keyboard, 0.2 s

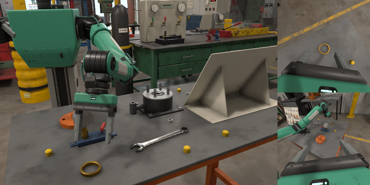R -544 91 902, 75 53 -40, -50 4 -87, 110. L -133 331 546, -9 90 -42, -98 -1 20, 77. Base. Camera 426, -1 35 94, 100 2 0

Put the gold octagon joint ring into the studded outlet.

L> a1 f8 s4
